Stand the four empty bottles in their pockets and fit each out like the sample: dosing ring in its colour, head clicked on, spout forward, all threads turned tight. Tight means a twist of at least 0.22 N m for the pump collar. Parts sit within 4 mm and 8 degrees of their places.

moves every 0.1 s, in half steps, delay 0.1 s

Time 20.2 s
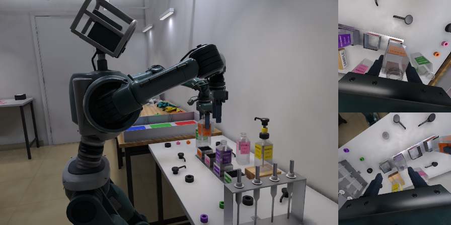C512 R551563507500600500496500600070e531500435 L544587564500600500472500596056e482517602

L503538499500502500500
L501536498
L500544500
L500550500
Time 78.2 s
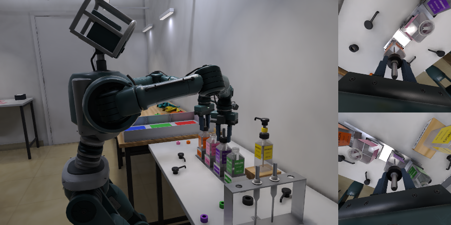C512 R560589514499600500578500438036e535514446 L545589563500600499420499439037e482525603

R502502501501618498500 L502502501503618499500
R503502499501616498500e496480509 L502502501503618499500
R502502501500618500500 L502502501503618499500
R502502501498620499500 L502502501500620500500
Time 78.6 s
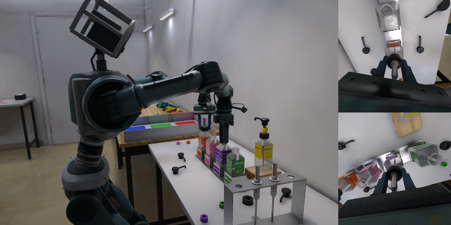C512 R560589514500600500505500400036e534511447 L545589564499600500402499520037e482526603

R502502501498618499500 L502502501500618500500
R500502500500618500500 L500502500500618500500e500496500
R500502500500618500500 L501502498503618499500
R500502500500618500500 L501502498503618499500
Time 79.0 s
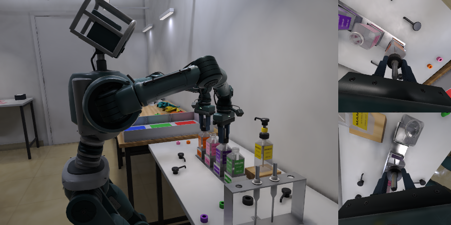C512 R560589514500600500427500432036e532507449 L545589564500600500452500588037e482526603

R499502502499614502500e489478517 L500502500500616500500
R499502502499578502500 L502502501500580500500
R500502500499534502500 L500502500500534500500
hold
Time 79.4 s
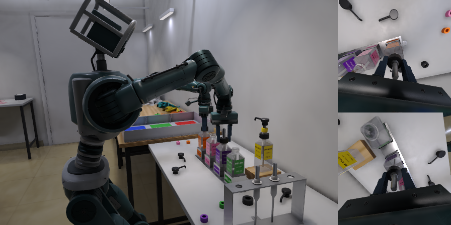C512 R560589514500600500400500501036e530503452 L545590564500600500526500597037e482527603

hold
hold
R500502500500500500512 L500502500500500500512
hold
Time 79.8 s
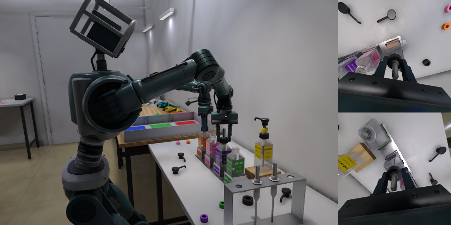C512 R560589514500600500400500504036e530503452 L545590564500600500529500596037e482527603

hold
hold
R499498502500496500500 L502498501500496500500
R500500500500460500500 L502498501500460500500
